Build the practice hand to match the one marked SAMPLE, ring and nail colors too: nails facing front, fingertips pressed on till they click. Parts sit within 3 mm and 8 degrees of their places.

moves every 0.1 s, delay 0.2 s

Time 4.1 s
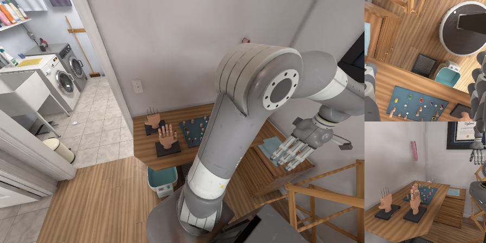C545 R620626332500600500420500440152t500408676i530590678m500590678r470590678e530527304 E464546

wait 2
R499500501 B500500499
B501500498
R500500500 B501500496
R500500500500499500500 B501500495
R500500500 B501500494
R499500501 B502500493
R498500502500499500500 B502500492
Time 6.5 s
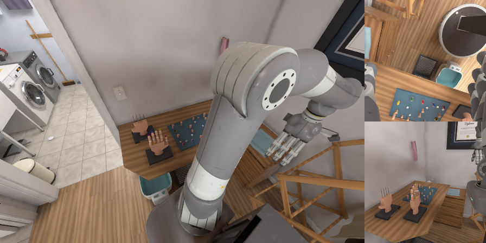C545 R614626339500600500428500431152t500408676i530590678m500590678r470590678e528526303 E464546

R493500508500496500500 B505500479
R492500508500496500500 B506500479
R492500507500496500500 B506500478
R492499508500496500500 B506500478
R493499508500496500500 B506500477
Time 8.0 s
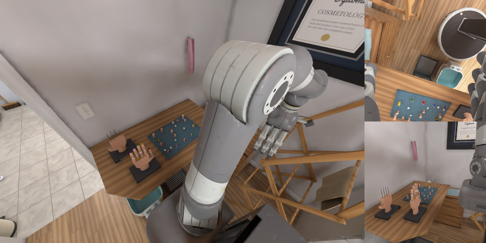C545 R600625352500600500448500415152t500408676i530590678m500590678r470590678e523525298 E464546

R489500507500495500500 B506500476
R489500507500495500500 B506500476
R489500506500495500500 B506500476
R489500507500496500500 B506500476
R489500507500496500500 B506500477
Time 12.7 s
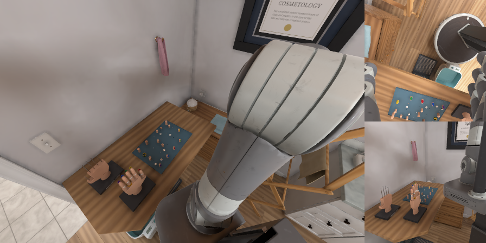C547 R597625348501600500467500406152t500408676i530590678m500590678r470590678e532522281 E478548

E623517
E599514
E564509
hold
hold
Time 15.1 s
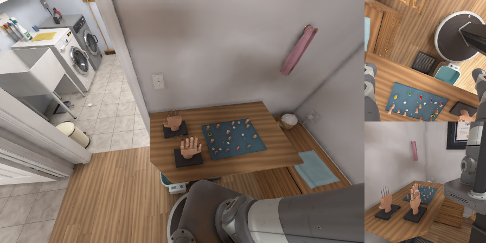C553 R648624265499600501416500446152t500407676i530624657m500590678r470624657e557520250 E520554

R491502549503486503500
R491502548503485503500
R491502548504485503500
R491502548504485503500
R491502549503485503500
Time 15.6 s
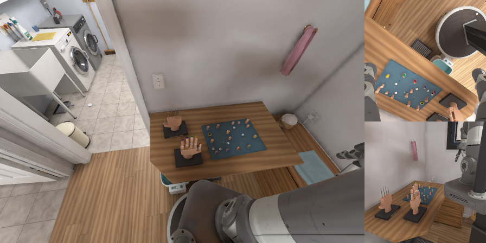C553 R642625291494600504432499427152t500407676i530625657m500590678r470625657e559521256 E520554

R491502549503485503500
R491502548503486503500
R491502548502486503500
R491503549502487503500
R491505549502488503500
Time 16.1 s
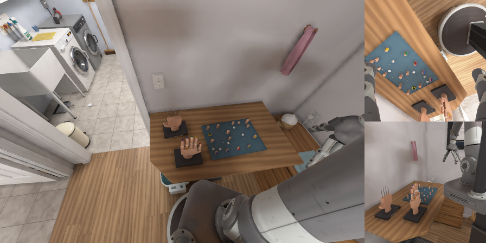C553 R637626318487599506456500410152t500407676i530625657m500590678r470625657e566523267 E520554

R492510543502490503500
R493515536501492502500
R496519524501495501500
R498520512
R499512503
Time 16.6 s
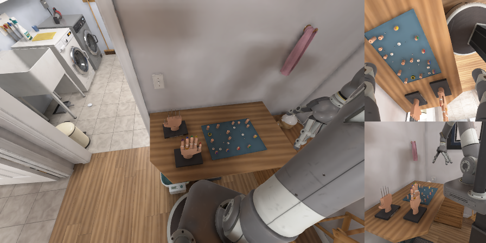C553 R632630343480598504476499403152t500407676i530625657m500590678r470625657e573529282 E520554

R500503499
hold
hold
R497507508500498499500
R493514517499495497500
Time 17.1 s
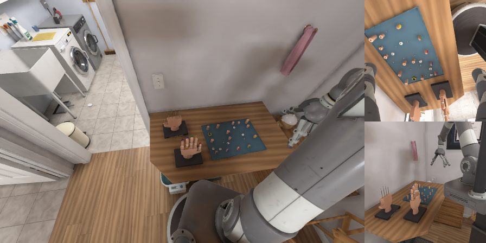C553 R631636346480598504478500403152t500407676i530625657m500590678r470625657e574531285 E520554

R489521525499493494500
R487524530499491492500
R486525531499489491500
R486526531500487490500
R486526531500487489500
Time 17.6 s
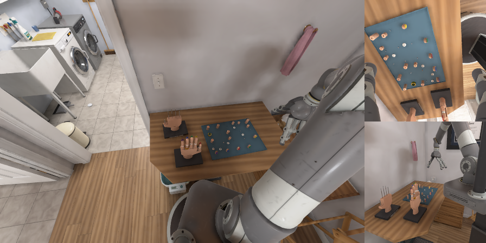C553 R627645356487599501488500401152t500407676i530625657m500590678r470625657e573534292 E520554

R486525530501487489500
R485527531502487489500
R486530530502488489500
R488532526502490491500
R491532521502492493500e495513518
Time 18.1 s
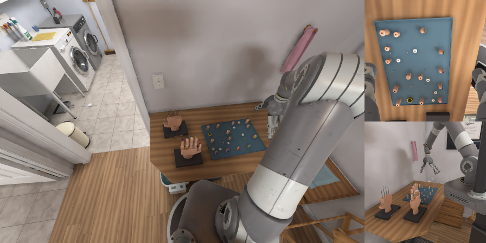C553 R619659374506600501513500401152t500407676i530625657m500590678r470625657e568539303 E520554

R495528512501495495500e499512515
R497523505501498498500
R498513502
hold
hold
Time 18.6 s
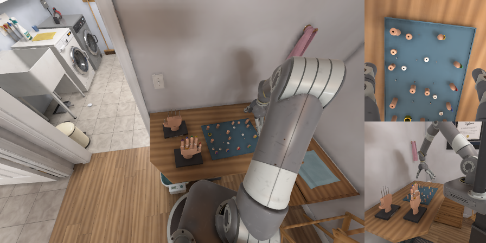C553 R615675383516599504526500403152t500407676i530625657m500590678r470625657e566546313 E520554

hold
hold
R495503500500492501500t500508500m500492500
R490506500499484502500t500512500m500488500
R490506500499483502500t500511500m500489500
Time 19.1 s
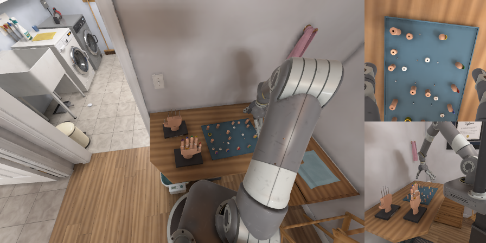C553 R615676384516599505526500403152t500407676i530625657m500590678r470625657e566546313 E520554

R490506500499483502500t500509499m500490499
R490505500498483502500t500507499m500489499
R492505500498483502500t500507500m500489500
R492505500498483502500t500507500m500488500
R492505500498483502500t500507500m500488500
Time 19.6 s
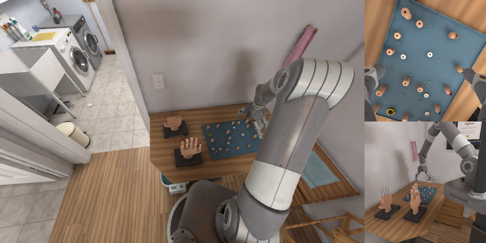C553 R609680384511599506555499417126t500423676i530625657m500572678r470625657e569546312 E520554

R492504500498483502500t500508500m500488500
R493504500498483502500t500508499m500488500
R493505500498483502500t500509499m500488500
R493505500498483502500t500509500m500488500
R492504500497483501500t500509500m500488500
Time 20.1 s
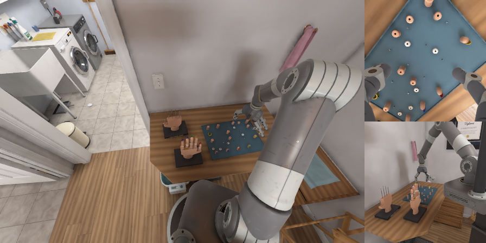C553 R604682384506600505580498440098t500433676i530625657m500554678r470625657e573547312 E520554

R493504501497483501500t500510500m500488500
R493504501498483501500t500510500m500488500
R493504500498483501500t500510500m500488500e508504501
R493504500497483501500t500512500m500489500
R493504501497483500500t500512500m500495500
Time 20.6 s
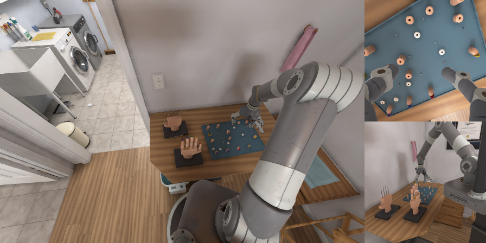C553 R600685384503600502595498470067t500446676i530625657m500536678r470625657e576549313 E520554

R492504501497483500500t500512500m500496500
R492504500498483500500t500512500
R493504500498483500500t500512500
R493505500497483499500t500502499m500496499
R492505501497483499500t500510497i500495504m500483494r500495504
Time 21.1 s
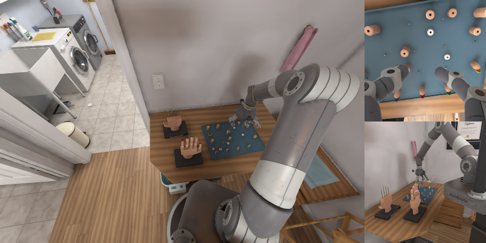C553 R596687384503600497600498504040t500462676i530625657m500525678r470625657e578552314 E520554

R492505501498483499500t500503500i500500501m500499500r500500501
R493504500498483499500t500511498i500497503m500489496r500497503
R493505499497483499500t500500501i500502498m500510503r500502498
R493506500498483498500t500500501m500508502
R492507501498483498500i500502498r500502498
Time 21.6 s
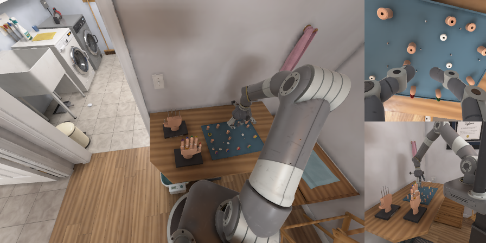C553 R592690384506600494593497537021t500472675i530623658m500517676r470623658e577554317 E520554

R492507500498483499500
R492507500498483498500
R493508500498483498500e498504504
R492509500498483498500e499504504
R493511500499483498500
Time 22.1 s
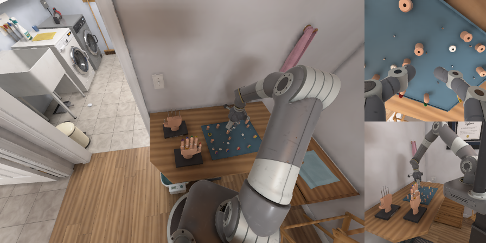C553 R588694384511599493575496566029t500472676i530625657m500524678r470625657e575556319 E520554

R493513500499484498500
R494515499499491498500
R497515500
R499510500
R500503500
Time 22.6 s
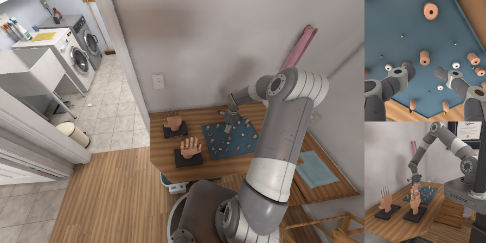C553 R584701384517598494553496585029t500472676i530625657m500525678r470625657e574559322 E520554

hold
hold
R501507500
R502514500t500503500m500498500
R501515500t500506499i500498502m500491498r500498502
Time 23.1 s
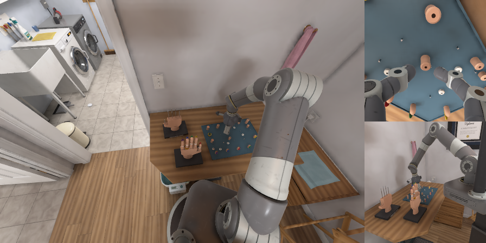C553 R584703384517598494553496585029t500472676i530624657m500525678r470624657e573560324 E520554

R500512500t500502500i500501500m500498500r500501500
R499506500t500507498i500498502m500490497r500498502
R500502500t500499500i500500499m500503501r500500499
Rt500499501i500501499r500501499
Rt500502501i500503497m500500502r500503497
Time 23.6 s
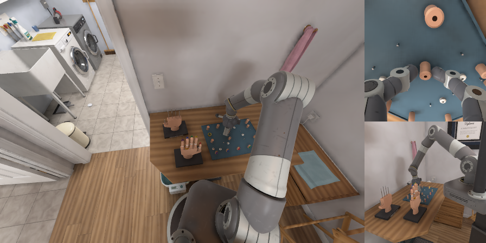C553 R584709384517598494553496585019t500476675i530624657m500519677r470624657e573564327 E520554

hold
Rt500502500i500503497m500499500r500503497
Rt500511497i500502498m500484494r500502498
R500499500t500502500i500504496m500499500r500504496
R500495500t500508497i500502498m500488496r500502498
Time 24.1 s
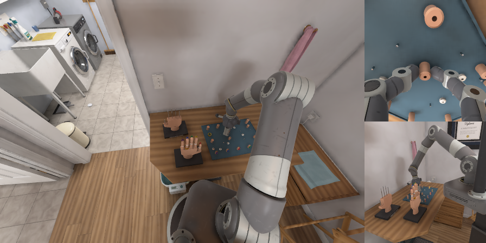C553 R584710384517598494553496585016t500479676i530621661m500518678r470621661e573564327 E520554

R499488500t500515494i500499501m500477490r500499501
R498479500t500515493i500495504m500476488r500495504
R495472500500499500500t500513495i500493505m500480491r500493505
R483469500500497500500t500510496i500493505m500484493r500493505
R470468501500495500500t500509497i500493505m500485494r500493505
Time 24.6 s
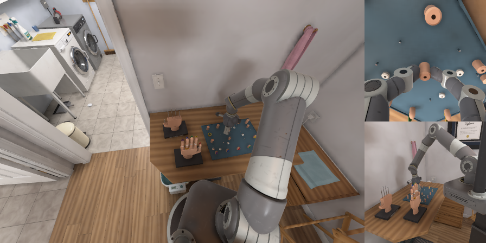C553 R584704384517598494553496585011t500481675i530618663m500515677r470618663e573561324 E520554

R460470501500493500500t500508497i500492505m500487495r500492505e485482488
R456472502499492500500
R456473501499492500500t500507498m500488496
R455473502500491500500i500496502r500496502
R455473502499491500500i500495502m500489496r500495502
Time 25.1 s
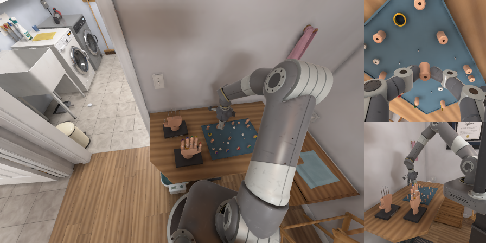C553 R567687385518598497544495590012t500481675i530605671m500516677r470605671e565550317 E520554

R456473502499491501500t500506498m500491496r500495502
R456473502500490501500t500505498i500495502m500493497r500495502
R455472501500490500500t500504499m500494498
R455472501499490500500i500501500r500501500
R456473502499490500500m500493498r500502499
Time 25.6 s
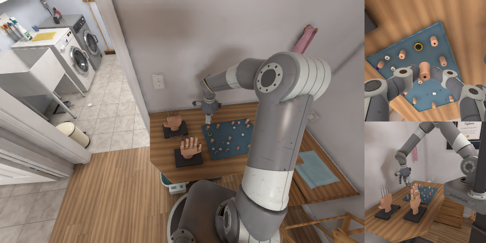C553 R542672385518598500527495596012t500481676i530599674m500516678r470599674e555543311 E520554

R456474502500490500500i500502499r500502499
R456473502500490500500t500503499i500502499m500494498r500502499
R455472501500490500500i500504498m500495498r500504498
R455474501500490500500t500502499i500507496m500497499r500507496e488500500
R454477502500490500500i500508495r500509495
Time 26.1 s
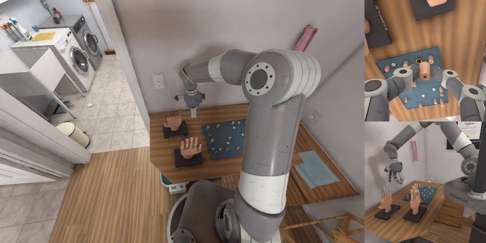C553 R517656386518598503507495600013t500480676i530600674m500516678r470600674e546540308 E520554

R453482502499491500500t500501499i500508495m500497499r500509495
R450490502499492500500t500502499i500506496m500496498r500506496
R448498502500492500500t500504499i500502498m500495498r500502499
R449503502500493501500t500506498i500497502m500492497r500498501
R453509501500494501500t500508497i500492505m500489496r500494504
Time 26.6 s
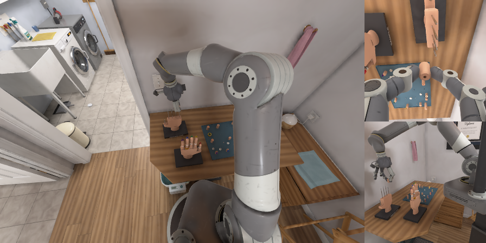C553 R490645387517598506489496599014t500480676i530610668m500516678r470611668e536542310 E520554

R469527501501496500500i500492505m500488496r500493504
R487543501501498500500t500507498i500492505m500489496r500493504
R498544501i500493504r500493504
R501538500t500506498i500494503m500490496r500493503
R501529499m500491497r500495503
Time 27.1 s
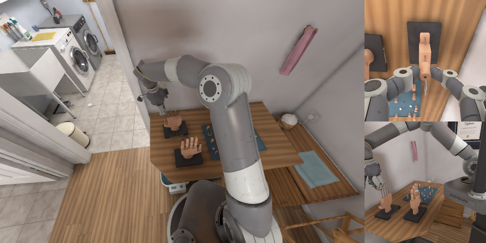C553 R470656387517598507480496598012t500481675i530603673m500516678r470605672e524552318 E520554

R501520499t500505498i500497501m500492497r500496502e503508507
R502510500t500504499m500493498
Ri500501499r500499500
Ri500503498m500494498r500502499
R499500499t500503499i500505498r500504498
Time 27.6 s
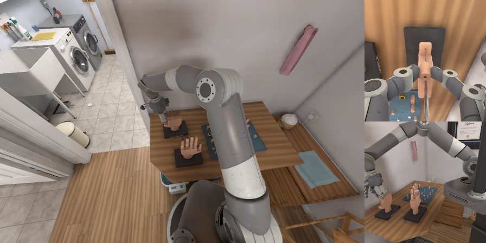C553 R470671387516598507480496598012t500480676i530596676m500516678r470597676e523558322 E520554

Rt500502499i500507497m500496498r500507496
R498501501i500509495m500497499r500509495
R496501501t500501499i500510494r500510494
R497503501t500504499m500495498r500508495
R499505500t500505498i500501500m500492497r500501499
